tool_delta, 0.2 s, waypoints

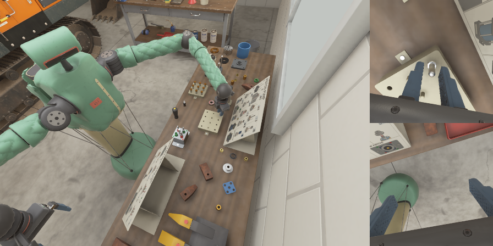R -499 625 19, 0 100 0, -42 0 -91, 110. L 169 922 692, 0 100 1, 40 1 -92, 24. Base. Camera 984, -7 83 56, 100 8 0

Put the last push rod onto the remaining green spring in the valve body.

R500500500500500500500 L499501502500500501500 B500500500
